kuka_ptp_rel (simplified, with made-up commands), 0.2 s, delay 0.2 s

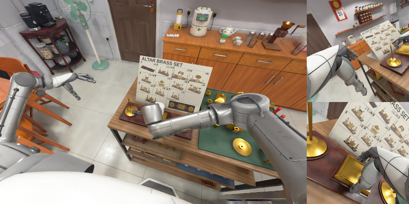R joints 70 13 -99 107 28 -92 120, 504 128 39, 3 -1 -100, 100 -2 3, 86, tips 10 -2 134, 26 100 136, 8 100 135, -11 47 60. L joints -13 48 35 115 93 -69 -20, 466 524 177, 25 -38 -89, -88 30 -38, 104, tips 9 10 133, 25 -112 135, 6 -113 135, -11 -113 131. Torso joints 798. Base. Camera 127 27 651, 60 19 -78, 30 -95 0

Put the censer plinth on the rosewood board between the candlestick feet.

R: GRIP(95.0)
R: SET_thumb({thumb_x -1.3, thumb_y -5.7, thumb_z 0.0})
R: SET_index({index_x 0.1, index_y 6.6, index_z -0.1})
R: SET_middle({middle_x 0.2, middle_y 6.4, middle_z 0.0})
